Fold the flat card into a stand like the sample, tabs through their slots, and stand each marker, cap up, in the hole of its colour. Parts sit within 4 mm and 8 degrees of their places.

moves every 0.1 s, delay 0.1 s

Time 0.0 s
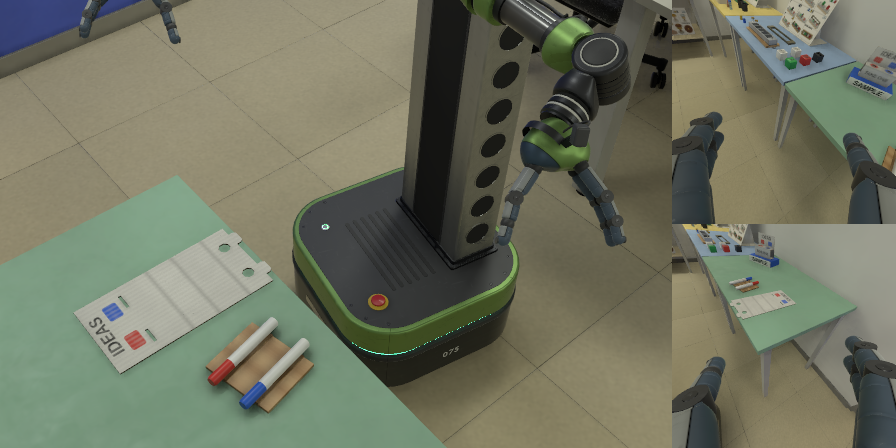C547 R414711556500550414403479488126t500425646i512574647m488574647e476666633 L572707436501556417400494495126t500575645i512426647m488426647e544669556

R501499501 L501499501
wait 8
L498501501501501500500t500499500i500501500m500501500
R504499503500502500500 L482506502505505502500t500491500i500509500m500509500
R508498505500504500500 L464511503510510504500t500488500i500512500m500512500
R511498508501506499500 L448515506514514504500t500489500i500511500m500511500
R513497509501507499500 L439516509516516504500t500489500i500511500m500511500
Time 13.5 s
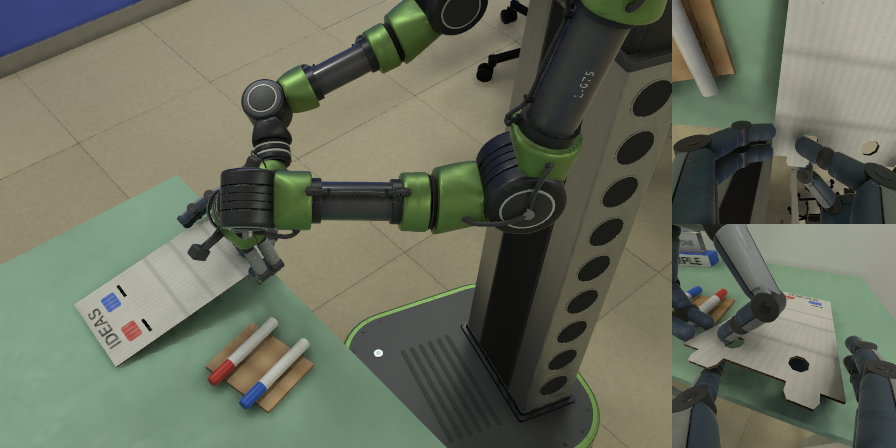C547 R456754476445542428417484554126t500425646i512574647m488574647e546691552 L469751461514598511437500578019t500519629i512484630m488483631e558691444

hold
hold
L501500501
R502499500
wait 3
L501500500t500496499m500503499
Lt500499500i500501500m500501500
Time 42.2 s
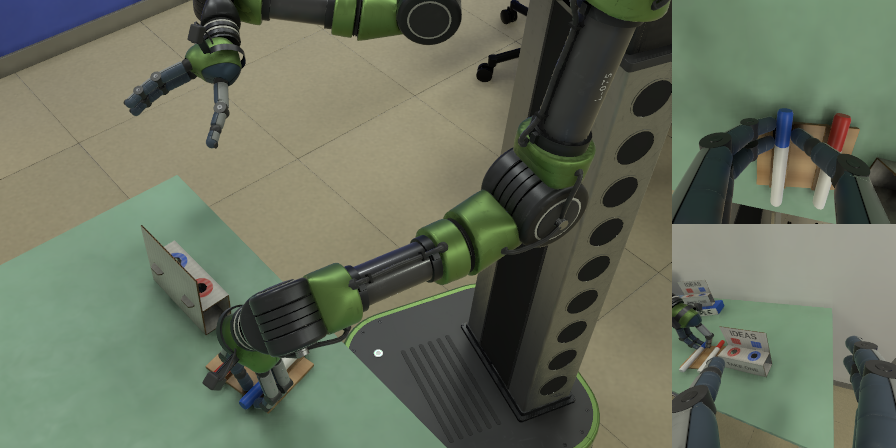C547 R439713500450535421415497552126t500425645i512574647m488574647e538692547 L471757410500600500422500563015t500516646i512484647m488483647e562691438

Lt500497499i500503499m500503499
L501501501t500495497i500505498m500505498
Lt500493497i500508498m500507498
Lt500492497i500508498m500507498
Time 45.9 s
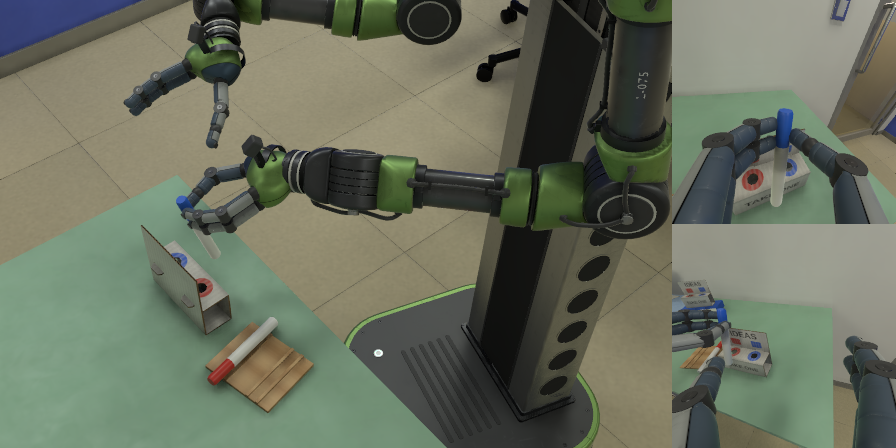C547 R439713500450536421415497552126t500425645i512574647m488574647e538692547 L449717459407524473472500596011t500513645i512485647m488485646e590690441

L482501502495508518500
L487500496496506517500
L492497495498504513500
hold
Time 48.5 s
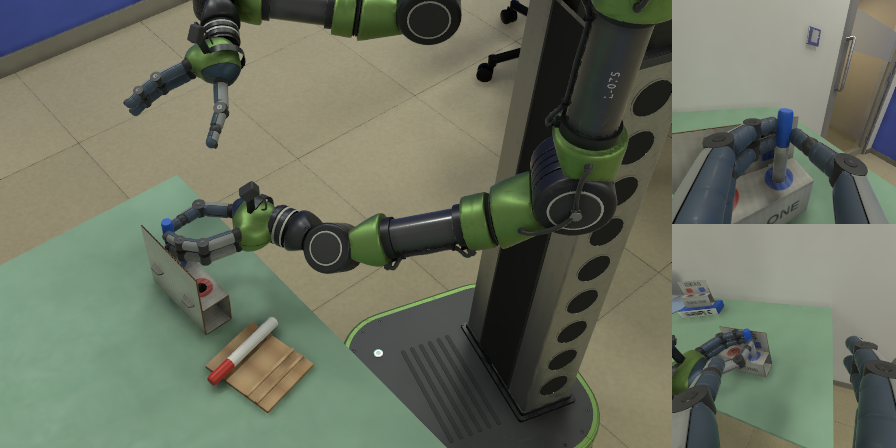C547 R439713500450536421415497552126t500425645i512574647m488574647e538692547 L441733460402500482482500598011t500514645i512486647m488485646e575692444

Lt500502500i500498500m500498500
Lt500503500i500497500m500497500
L501500500t500504500i500496500m500496500
Lt500509500i500493500m500492500
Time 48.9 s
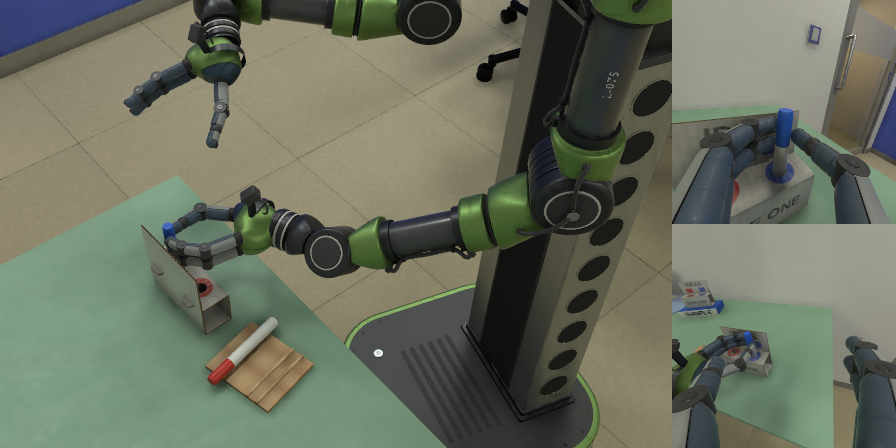C547 R439713500450535421415497552126t500425645i512574647m488574647e538692547 L441735460402500482482500598017t500517646i512483647m488483647e574692444

Lt500507500m500494500
hold
Lm500499500
hold
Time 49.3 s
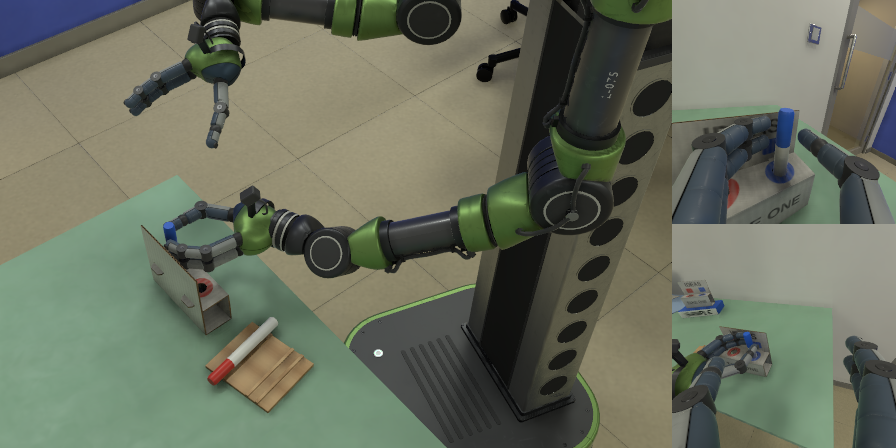C547 R439713500450535421415497552126t500425645i512574647m488574647e538692547 L441735460402500482482500598030t500524646i512477647m488477647e574692444

hold
L517499504
L533499506501499499500t500504500i500496500m500496500
L541495506504497494500t500505500
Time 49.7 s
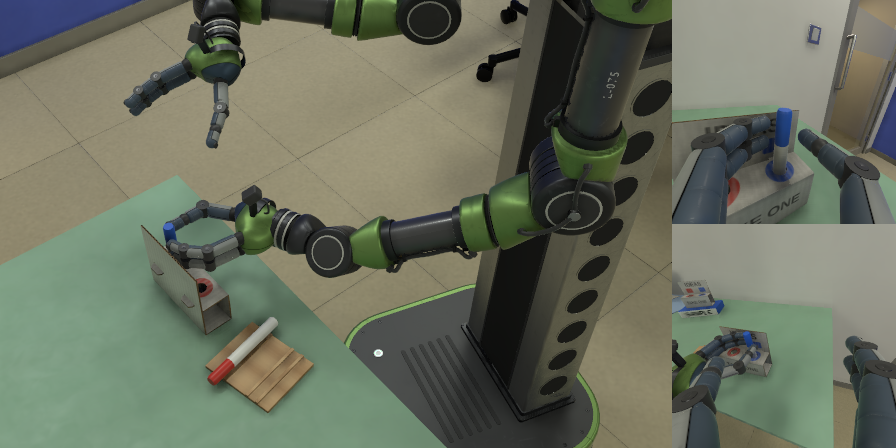C547 R439713500450536421415497552126t500425645i512574647m488574647e538692547 L445735461402501482482500598032t500525646i512476647m488476647e577692443

L539488502508495488500m500496500
L532485497510494484500
L527484492511493483500
L523486488510493484500
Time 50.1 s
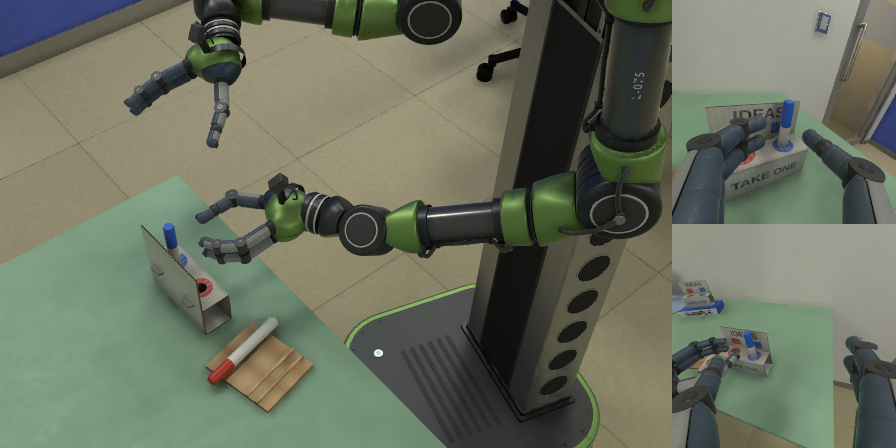C547 R439713500450535421415497552126t500425645i512574647m488574647e538692547 L456732461404517477476495597039t500529646i512473647m488472647e591690440

L519487485509493485500
L517488484509493486500
L516489482509493486500
L516490481510493485500
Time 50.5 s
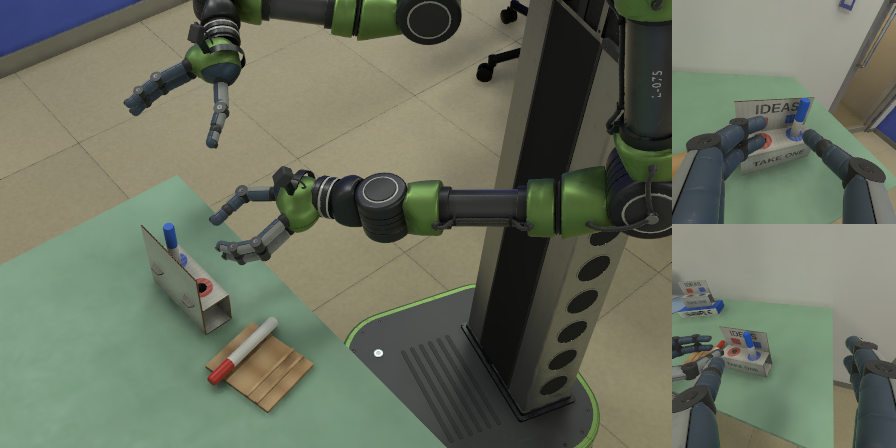C547 R439713500450535421415497552126t500425645i512574647m488574647e538692547 L460729457409532474470491595040t500529646i512473647m488472647e597689439

L516491478510492484500
L515492474511491482500
L515494470512491480500
L513496467513490479500
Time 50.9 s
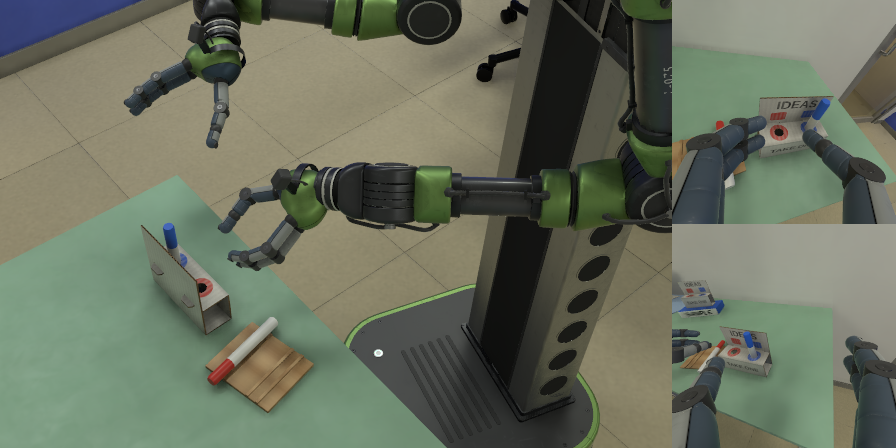C547 R439713500450535421415497552126t500425645i512574647m488574647e538692547 L465727449420552472460486590040t500529646i512473647m488472647e602687441

L511497466513490478500
L508498465513490478500
L504500465513491478500
L501504465513491478500
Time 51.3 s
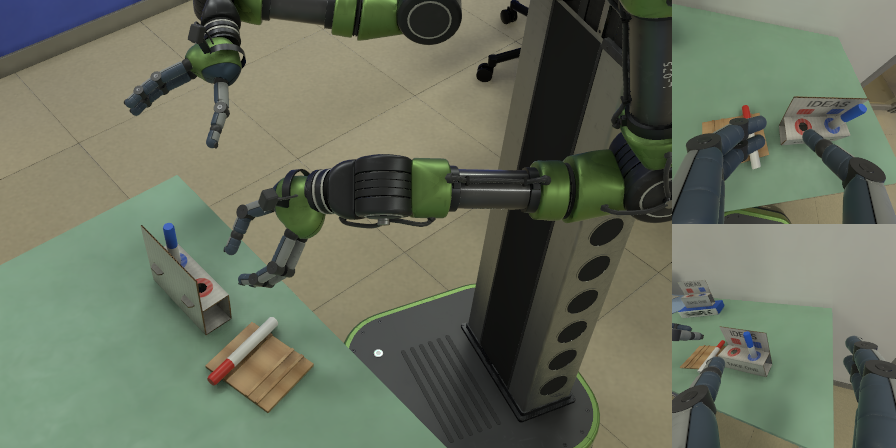C547 R439713500450535421415497552126t500425645i512574647m488574647e538692547 L468727440435571473449485585040t500529646i512473647m488472647e601688445

L496506465512491478500
L493509467512491478500
L490511469513491479500
L487515472513491479500
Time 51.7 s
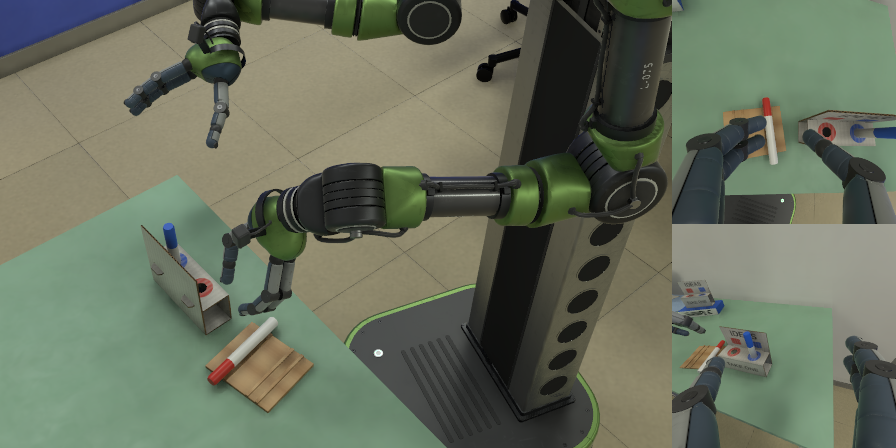C547 R439713500450536421415497552126t500425645i512574647m488574647e538692547 L467729430455587479438487578040t500529646i512473647m488472647e589691447

L486518475513491479500
L485522480513491478500
L486524484513491478500
L489523489513491479500
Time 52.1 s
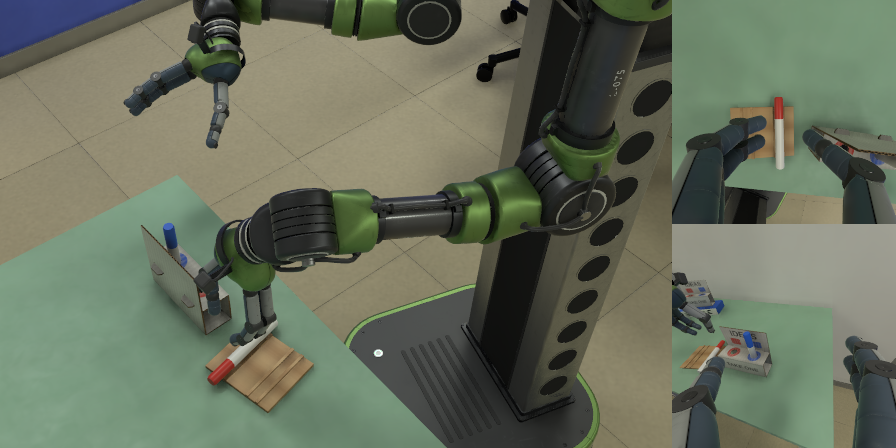C547 R439713500450536421415497552126t500425645i512574647m488574647e538692547 L463736423478597488429492570040t500529646i512473647m488472647e572692444

L492519493512492480500
L496512496508494485500
hold
hold
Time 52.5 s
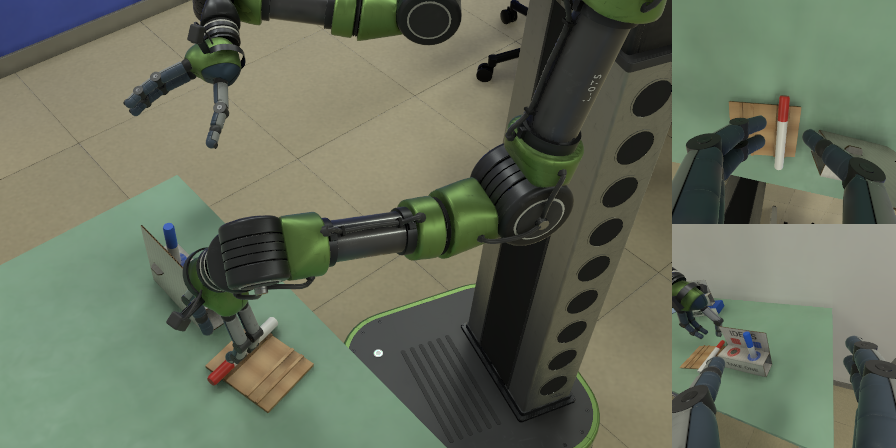C547 R439713500450536421415497552126t500425645i512574647m488574647e538692546 L461742420499600499423500563040t500529646i512473647m488472647e557691439

hold
hold
hold
L500511499501500501500t500496500i500503500m500503500
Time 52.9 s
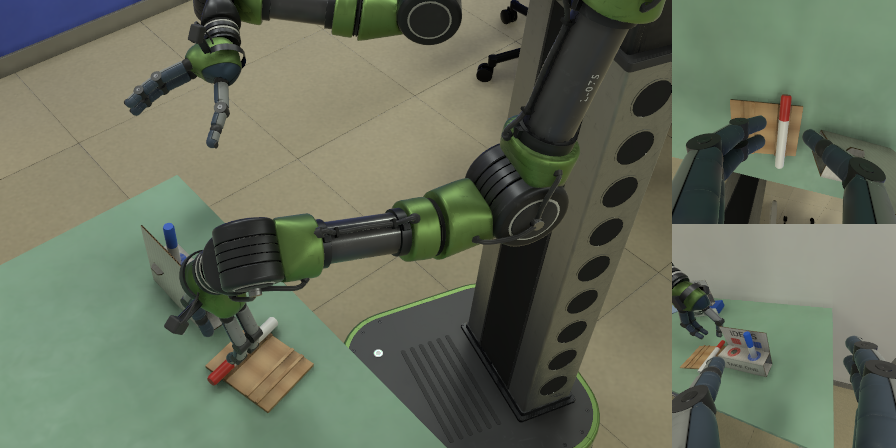C547 R439713500450535421415497552126t500425645i512574647m488574647e538692546 L461742420501600499422501563040t500529646i512473647m488472647e556690438

L498523498t500495499i500504499m500504499
L499533498t500497500i500503500m500503500
L499536499t500495499i500505499m500504499
L500532500t500501500i500499500m500501500
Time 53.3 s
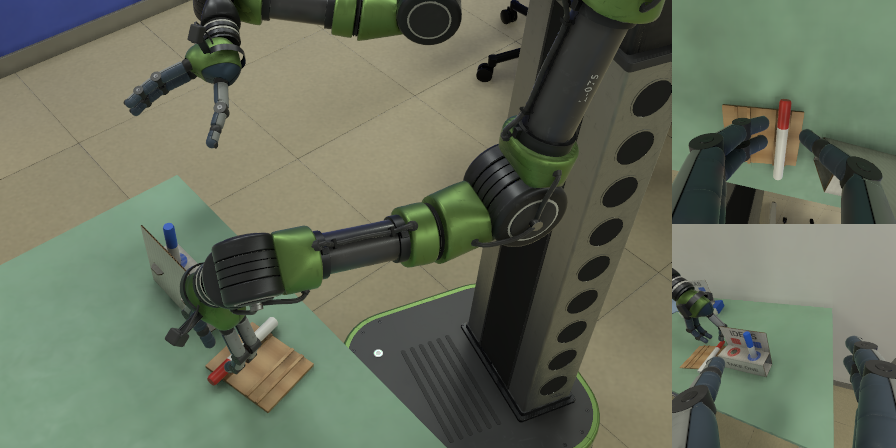C547 R439713500450536421415497552126t500425645i512574647m488574647e538692546 L460749420500600500422500563033t500525645i512476647m488475646e555690438

L500526500t500501500i500499500
L501516500
hold
Lm500499500
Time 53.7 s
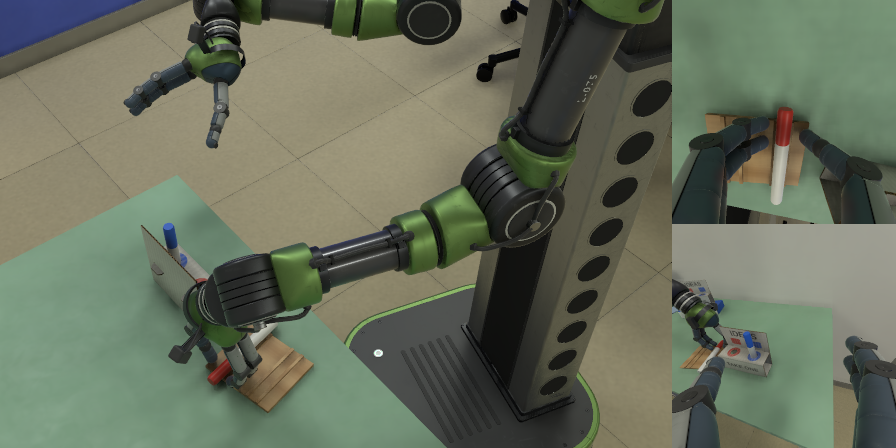C547 R439713500450536421415497552126t500425645i512574647m488574647e538692546 L460757420500600500422500563032t500525645i512476647m488476646e554690437

Lt500496500i500504500m500503500
Li500505500m500504500
Lt500496500
Lt500496500i500505500m500504500
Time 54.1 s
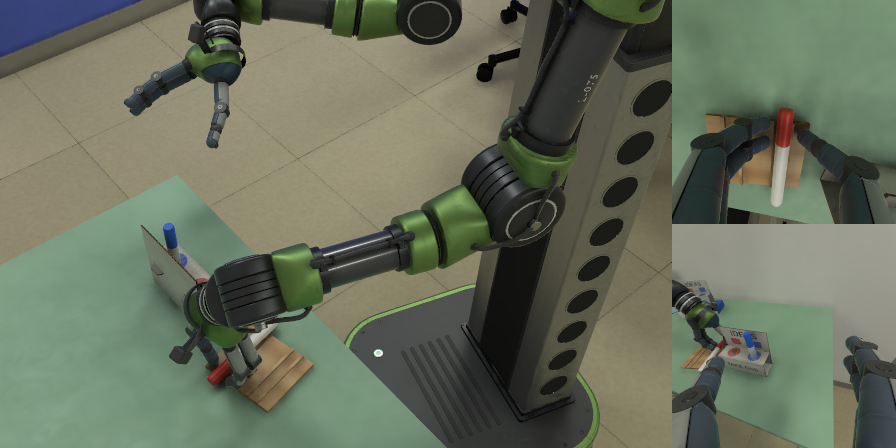C547 R439713500450535421415497552126t500425645i512574647m488574647e538692546 L460757420500600500422500563027t500522645i512478646m488479646e554690437

Lt500496500i500505500m500504500
Lt500496500m500504500
Lt500496500i500505500m500504500
Lt500496500i500505500m500504500
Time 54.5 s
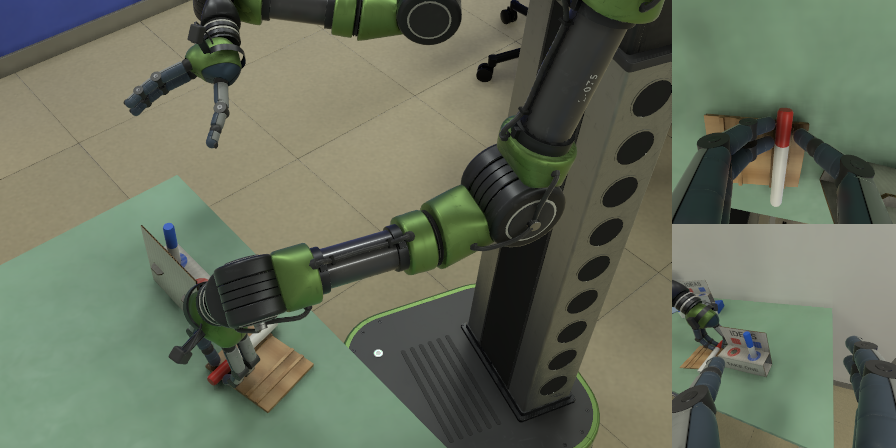C547 R439713500450535421415497552126t500425645i512574647m488574647e538692547 L460757420500600500422500563019t500519645i512483646m488483646e554690437

Lt500496500m500499500
Lt500496500i500499500
Lt500497499i500502499m500502499
Lt500496498i500505498m500505499
Li500506498
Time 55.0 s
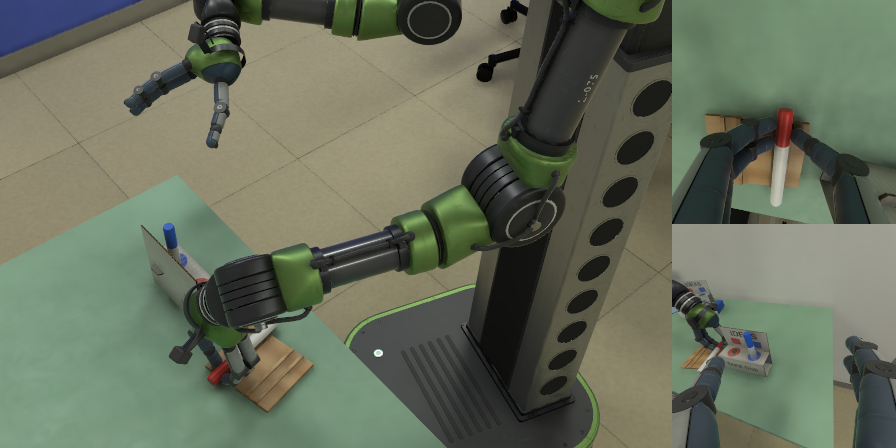C547 R439713500450535421415497552126t500425645i512574647m488574647e538692546 L460757420500600500422500563014t500515645i512484646m488484646e554690437

Lt500496498i500507498m500505499
Lt500495498
Lt500494498m500505499
hold
Lt500492497i500507498m500506498
hold
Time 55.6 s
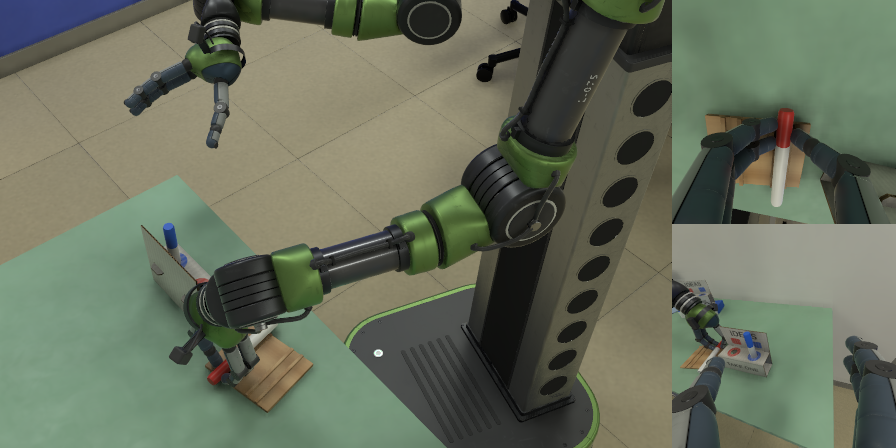C547 R439713500450535421415497552126t500425645i512574647m488574647e538692546 L460757420500600500422500563012t500515645i512485646m488485646e554690437

L501500501t500491496i500509497m500508497
L501495501
L501488501500501501500t500490496i500510497m500509497
L501479501498502503500
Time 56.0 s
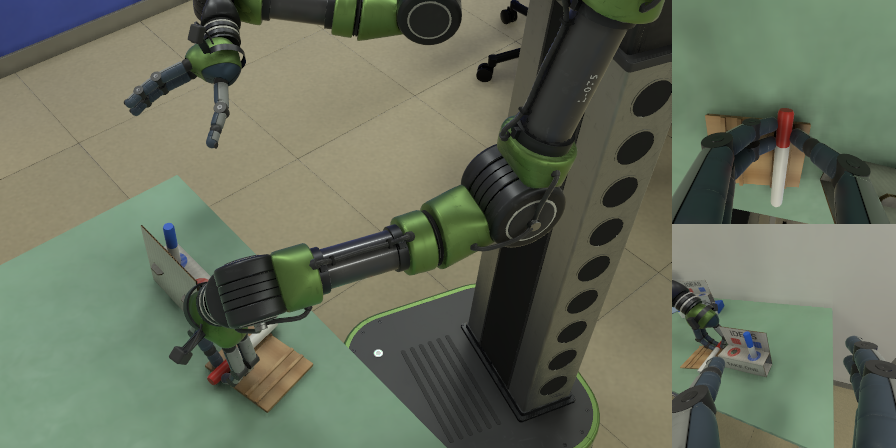C547 R439713500450535421415497552126t500425645i512574647m488574647e538692546 L460757420500600500422500563012t500514644i512486646m488485646e554690437

L502471501495503505500t500488495i500511496m500510496
L504467503490506508500
L506466504486508511500t500487495i500512495m500511496
L507466505484510514500
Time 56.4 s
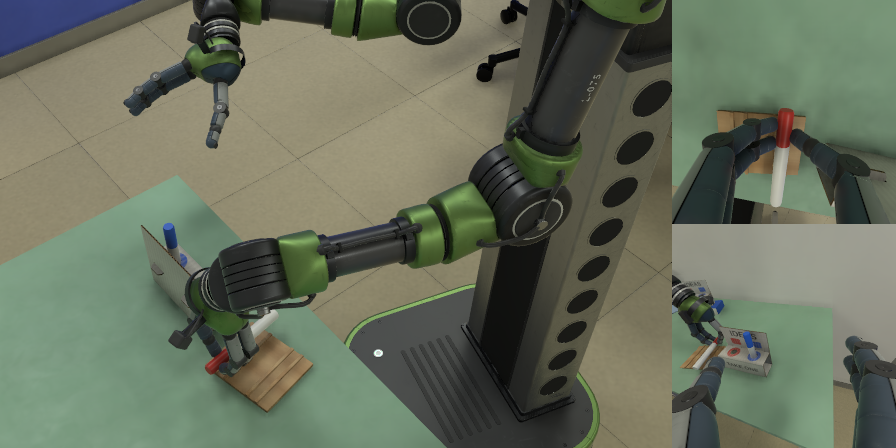C547 R439713500450535421415497552126t500425645i512574647m488574647e538692546 L460749420495600496424499565011t500514644i512486646m488486646e558691439

L508466506484510516500
L509466508484510517500
L510466509484510517500
L511467512484511517500
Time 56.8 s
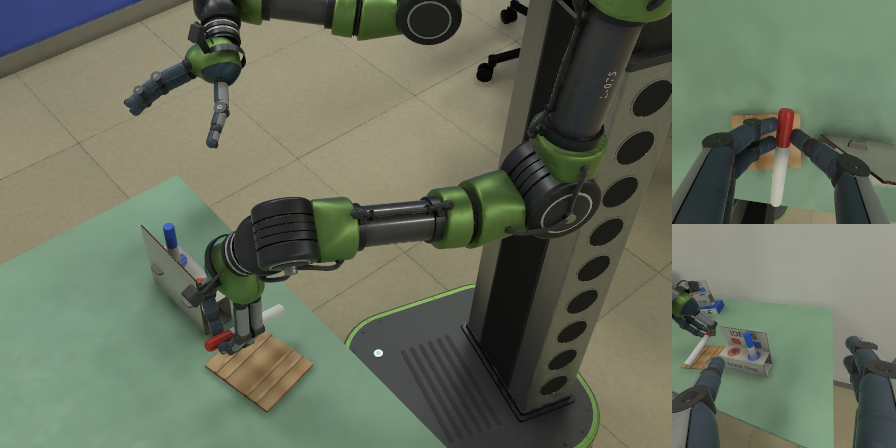C547 R439713500450535421415497552126t500425645i512574647m488574647e538692546 L462738422476595479432499574011t500514644i512486646m488486646e572692444

L511468513485511518500
L511470515485511518500
L511471517486510519500
L510472519486510519500
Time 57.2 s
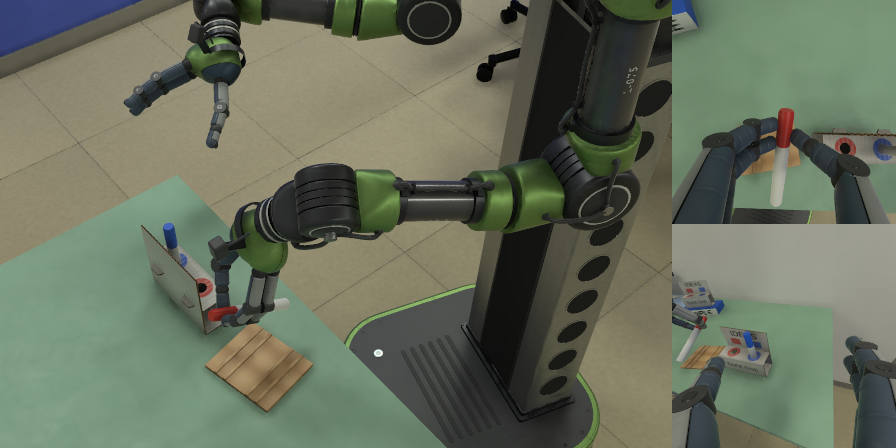C547 R439713500450535421415497552126t500425645i512574647m488574647e538692546 L464729425458586470440499580011t500514644i512486646m488486646e582692446

L509474522487510520500
L507477525488511520500
L505479527488511521500
L502482529489511521500
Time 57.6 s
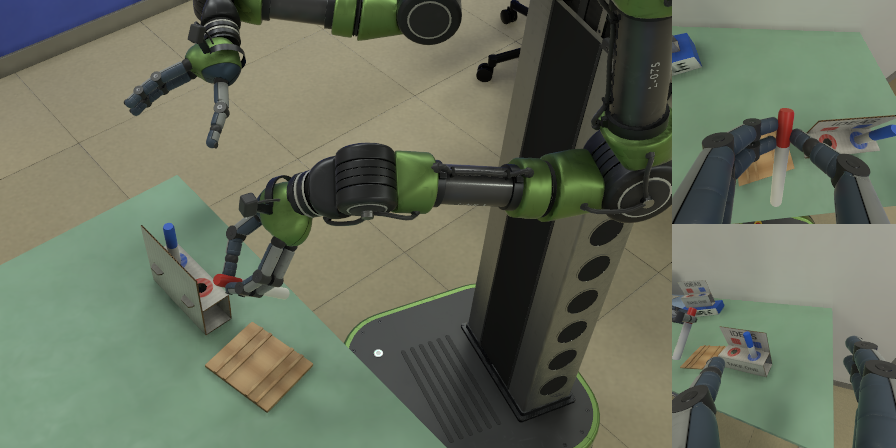C547 R439713500450535421415497552126t500425645i512574647m488574647e538692547 L466720432436568464451500587011t500514644i512486646m488486646e598689447

L500486530489510521500
L496491531490511522500
L492495531491511522500
L486498529492511522500
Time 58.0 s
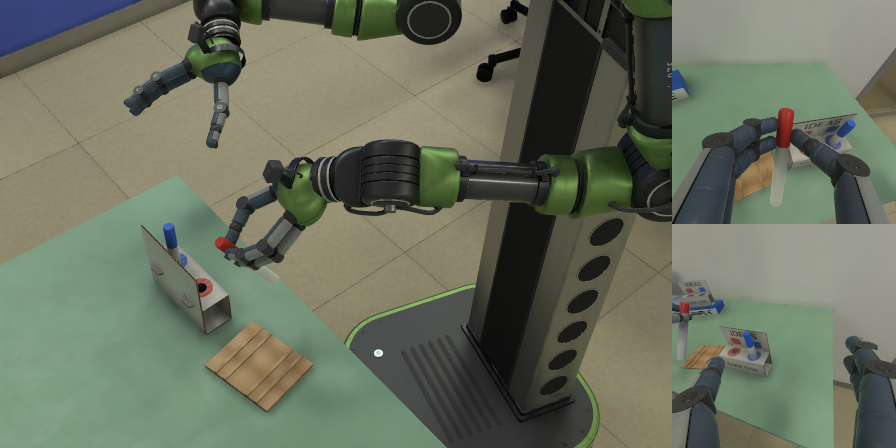C547 R439713500450535421415497552126t500425645i512574647m488574647e538692547 L466715440421550465460500592011t500514644i512486646m488486646e603687444

L482503525492510522500
L477507517492510521500
L475509508493509521500
L476508500494510522500
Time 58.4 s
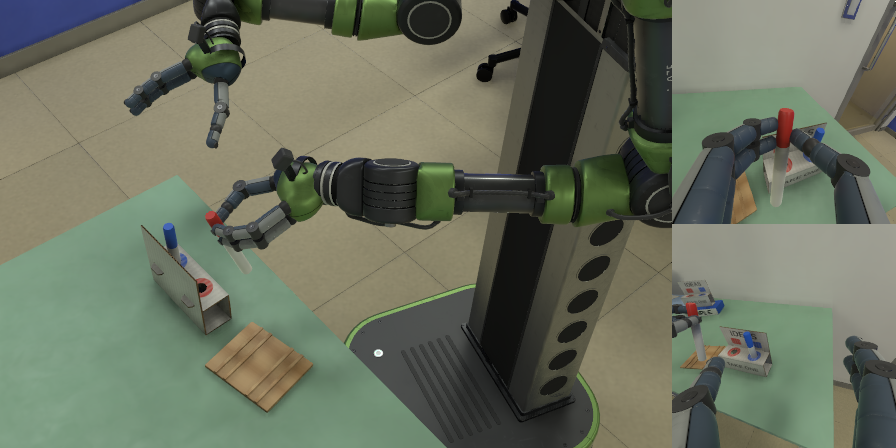C547 R439713500450535421415497552126t500425645i512574647m488574647e538692547 L460715449408528472471500596011t500514644i512486646m488486646e602687442

L480506495494510522500
L487502493496507519500
hold
hold
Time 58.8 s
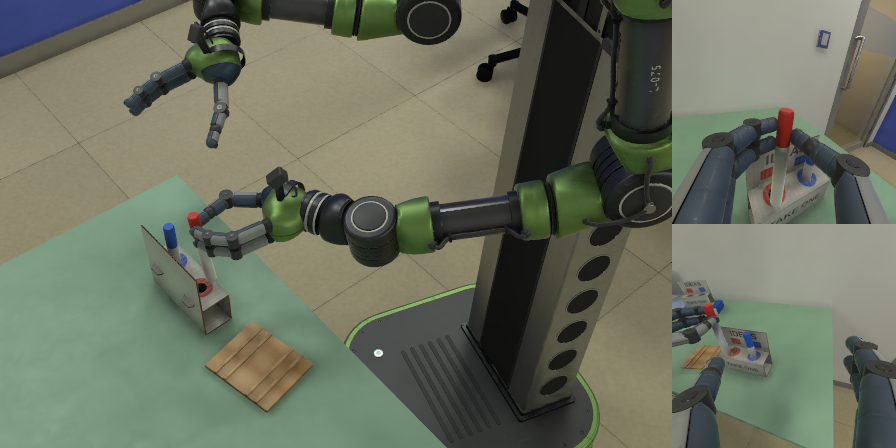C547 R439713500450536421415497552126t500425645i512574647m488574647e538692547 L453718449402506481481500598011t500514644i512486646m488486646e594690445

L501498499
hold
hold
L499504499
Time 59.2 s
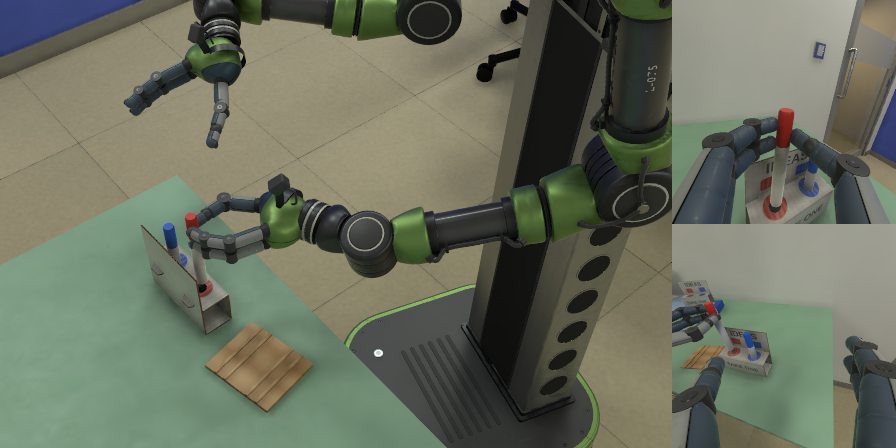C547 R439713500450535421415497552126t500425645i512574647m488574647e538692547 L453717448402500482482500598011t500514644i512486646m488486646e593690445

L498509498500500501500
L498511498
L499511499t500488495i500512495m500512495
L500510499
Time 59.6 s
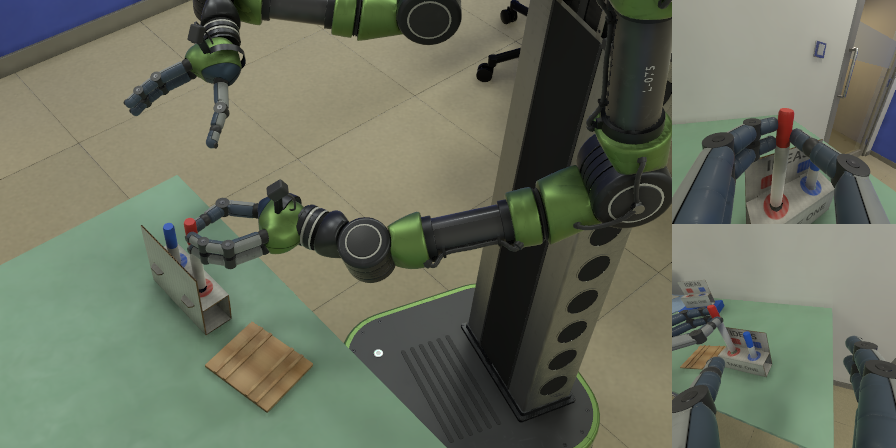C547 R439713500450536421415497552126t500425645i512574647m488574647e538692547 L452720448402500482482500598011t500514644i512486646m488486646e591690445

L501510500
L501507500
hold
hold
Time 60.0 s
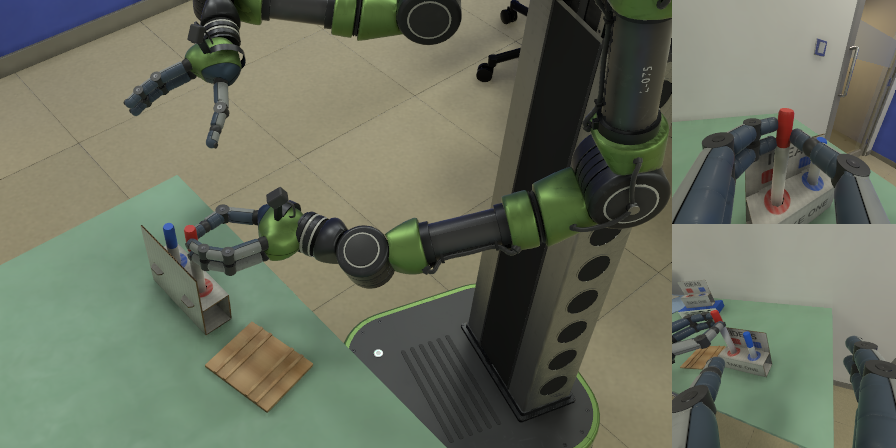C547 R439713500450536421415497552126t500425645i512574647m488574647e538692547 L452723447402499482482500598011t500514644i512486646m488486646e590690445

hold
hold
L501518500
L501535500
L501539500
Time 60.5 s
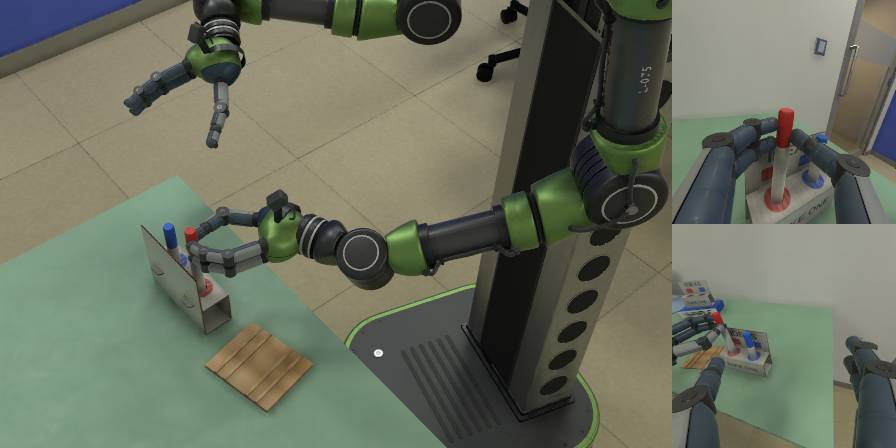C547 R439713500450535421415497552126t500425645i512574647m488574647e538692547 L452727448402500482482500598011t500514644i512486646m488486646e588691445

L501530500t500491497i500509497m500509497
L502517500t500497499i500503499m500503499
Lt500501500i500499500m500499500
Lt500502500i500498500m500498500
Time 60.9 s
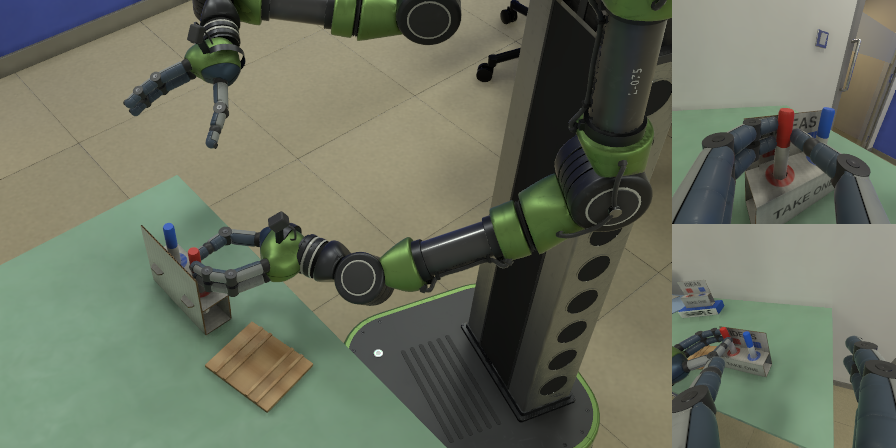C547 R439713500450536421415497552126t500425645i512574647m488574647e538692547 L452734447402499482482500598012t500515645i512486646m488486646e584691445

L501501500t500503500i500497500m500497500
Lt500504500i500496500m500496500
Lt500507500i500493500m500494500
Lm500494500
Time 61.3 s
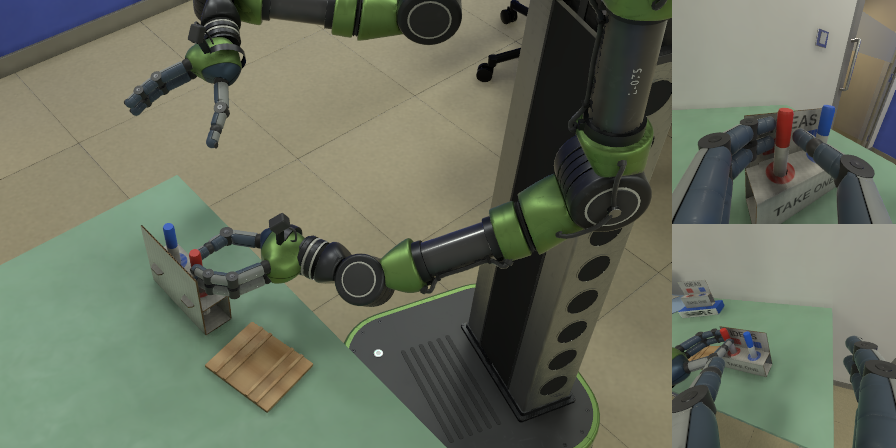C547 R439713500450535421415497552126t500425645i512574647m488574647e538692547 L452735447402499482482500598020t500519645i512482646m488482646e584691445

hold
Lt500502500
Lt500501501i500499500
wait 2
L518499504
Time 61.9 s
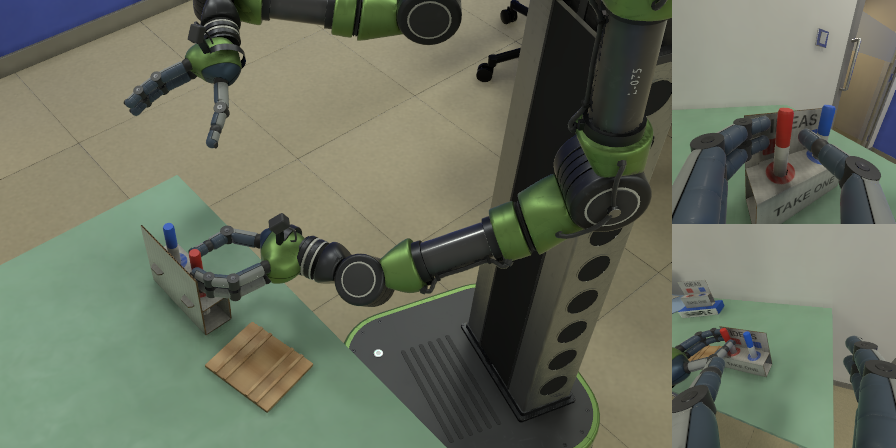C547 R439713500450535421415497552126t500425645i512574647m488574647e538692547 L452735447402500482482500598030t500524646i512477646m488477646e584691445

L534498507t500504500i500495500m500495500
L546492510t500513500i500487500m500487500
L548484510t500514500i500486500m500486500
L547478509
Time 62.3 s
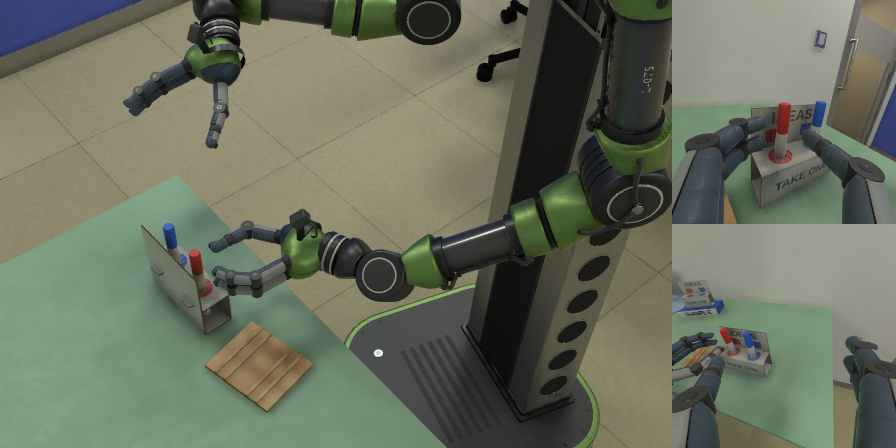C547 R439713500450535421415497552126t500425645i512574647m488574647e538692547 L461734449402500482482500598044t500531646i512470647m488470646e591690445

L544476509
L538478507
L530482506
L520488504
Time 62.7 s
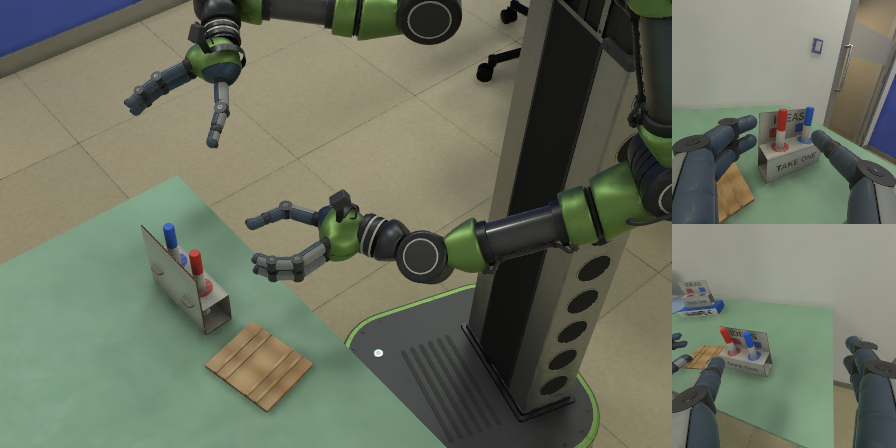C547 R439713500450535421415497552126t500425645i512574647m488574647e538692547 L474727452402500482482500598059t500539646i512463646m488463646e606686444

hold
hold
hold
hold
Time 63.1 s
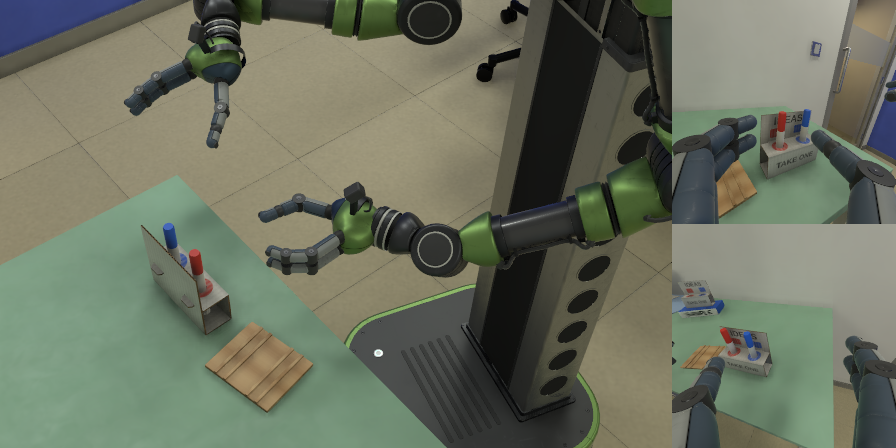C547 R439713500450535421415497552126t500425645i512574647m488574647e538692547 L478725452402500482482500598059t500539646i512463646m488463646e611684443

hold
hold
hold
hold
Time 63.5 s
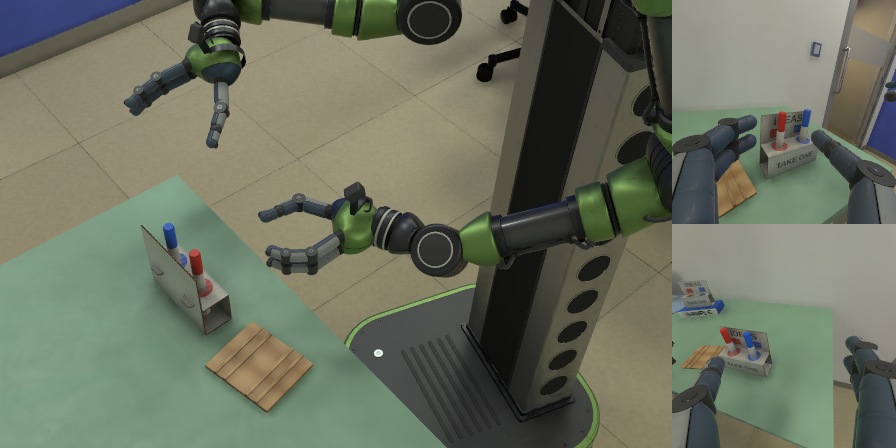C547 R439713500450535421415497552126t500425645i512574647m488574647e538692546 L478725452402500482482500598059t500539646i512463646m488463646e611684443

hold
hold
hold
hold
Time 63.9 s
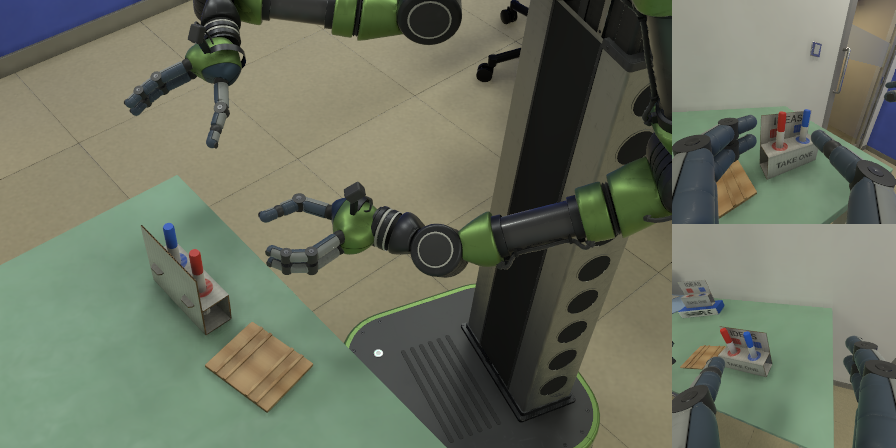C547 R439713500450535421415497552126t500425645i512574647m488574647e538692547 L478725452402499482482500598059t500539646i512463646m488463646e611684443

done
